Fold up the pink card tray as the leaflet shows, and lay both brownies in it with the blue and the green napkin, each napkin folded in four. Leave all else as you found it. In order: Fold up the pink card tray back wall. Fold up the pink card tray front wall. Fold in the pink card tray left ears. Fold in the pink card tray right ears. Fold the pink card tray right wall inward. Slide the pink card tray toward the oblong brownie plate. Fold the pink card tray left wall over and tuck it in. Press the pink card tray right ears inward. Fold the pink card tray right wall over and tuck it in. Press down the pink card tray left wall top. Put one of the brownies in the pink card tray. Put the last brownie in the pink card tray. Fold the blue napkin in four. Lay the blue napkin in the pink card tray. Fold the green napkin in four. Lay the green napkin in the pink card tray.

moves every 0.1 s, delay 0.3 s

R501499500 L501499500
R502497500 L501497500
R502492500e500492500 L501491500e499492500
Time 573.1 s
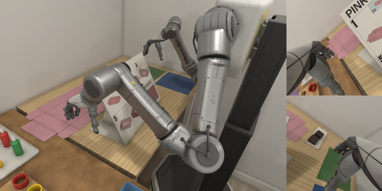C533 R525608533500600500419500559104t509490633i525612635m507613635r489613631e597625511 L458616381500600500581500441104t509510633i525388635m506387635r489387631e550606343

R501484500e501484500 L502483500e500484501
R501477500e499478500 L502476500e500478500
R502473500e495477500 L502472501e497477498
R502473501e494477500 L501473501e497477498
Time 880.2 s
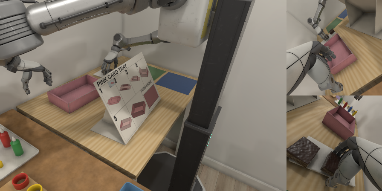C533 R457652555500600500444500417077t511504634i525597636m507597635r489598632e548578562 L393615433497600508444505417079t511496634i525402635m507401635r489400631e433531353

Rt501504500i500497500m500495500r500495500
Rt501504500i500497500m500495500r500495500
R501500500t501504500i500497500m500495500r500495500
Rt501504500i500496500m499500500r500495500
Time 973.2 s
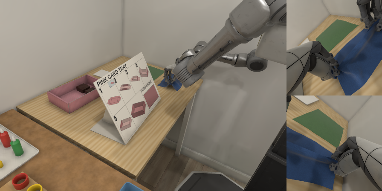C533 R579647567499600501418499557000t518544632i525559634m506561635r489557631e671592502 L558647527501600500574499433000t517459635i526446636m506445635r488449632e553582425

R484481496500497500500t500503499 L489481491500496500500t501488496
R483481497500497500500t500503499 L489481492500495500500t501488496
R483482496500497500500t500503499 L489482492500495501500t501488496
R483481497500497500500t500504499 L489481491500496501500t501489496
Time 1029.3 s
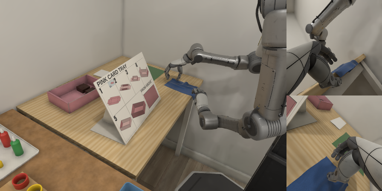C533 R562644532498600501404498528046t513520634i525582635m507582635r489582631e670593498 L596655492495550586503586450050t513483634i525416636m507416636r488415631e610599370

hold
hold
hold
hold
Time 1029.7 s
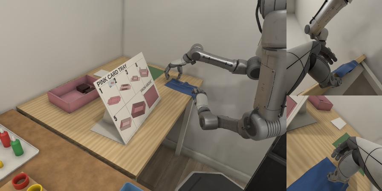C533 R562644532498600500404498528046t513520634i525582635m507582635r489582631e665597487 L596655492495550587503587451050t513483634i525416636m507416636r488415631e610599371

R500503499500496500500i500499500
R501507500500491500500t500501500r500499500
R501509501500489500500m500499500
R501509501500489500500m499500500
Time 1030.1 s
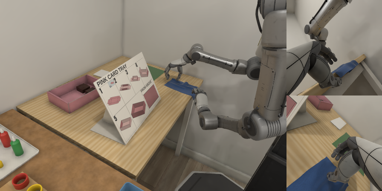C533 R562644532498600501404498527046t513520634i525582635m507582635r489582631e665598486 L596655492495550587503587450050t513483634i525416636m507416636r488415631e610599371

R501509501500490500500i500499500m500499500
R501509500500490500500t500501500m500500501
R501509500500489500500m500499500
R500508500500490500500
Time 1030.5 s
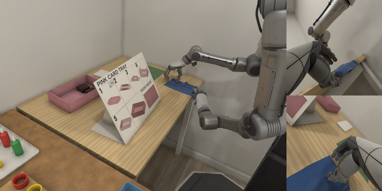C533 R562648532498600501401498514045t514520634i525581635m506581635r489581631e666596492 L596655492495550587503587450050t513483634i525416636m507416636r488415631e610599371

R501508500500494500500
R500507499
R500505498
R500503498
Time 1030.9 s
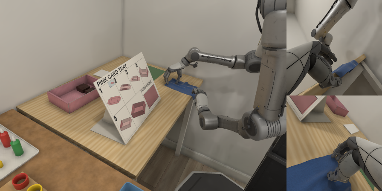C533 R562652533498600500400498498043t514521634i525580635m506580635r489581631e667593499 L596655492495550587503587450050t513483634i525416636m507416636r488415631e610599370

R501503499
R501504499
hold
hold
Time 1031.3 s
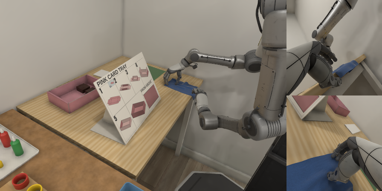C533 R562654533498600500400498497043t514521634i525580635m506580635r489581631e666593499 L596655492495550587503587451050t513483634i525416636m507416636r488415631e610599371

Rt501504500i500497500m500497500r500496500
Rt501505500i500495500m500495500r500495500
R502503498i500495500m500495500r500495500
R503503498t501505500i500495500m500495500r500495500
Rt501505500i500495500m500495500r500495500
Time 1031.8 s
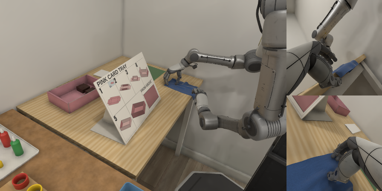C533 R562654533499600500400499497041t514521634i525579635m506578635r489579631e666593499 L596655492495550587503587451050t513483634i525416636m507416636r488415631e610599371

R502503498t501505500i500495500m500495500r500495500
R502503498t501505500i500495500m500495500r500495500
R502503498t501506500i500495500m500495500r500495500
R502503498t501506500i500495500m500495500r500495500
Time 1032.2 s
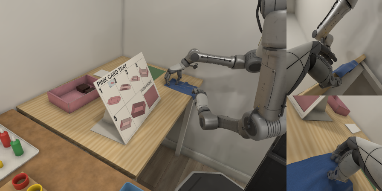C533 R563654533499600501400499497032t514524634i525572635m506572635r489572631e666593499 L596655492495550587503587450050t513483634i525416636m507416636r488415631e610599371

R502503498t501507500i500495500m500495500r500495500
R502503498t501507500i500495500m500495500r500495500
R502504498t501507500i500494500m500495500r500495500
R502504498t501508500i500494500m500495500r500495500
